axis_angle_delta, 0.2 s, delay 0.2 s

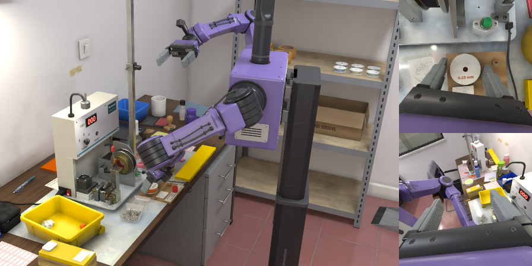R 363 -32 528, 26 92 -30, 95 -30 -10, 94. L 428 12 37, 45 -19 -87, -39 -92 0, 70. Base. Camera -54 1572 1007, 17 -89 -41, -98 -20 4

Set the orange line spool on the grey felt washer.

right position: 0.0 0.0 0.0
left position: 0.4 -0.2 -0.8; rotation: -0.78 -0.60 -0.15 0.2
base: 0.0 0.0 0.0
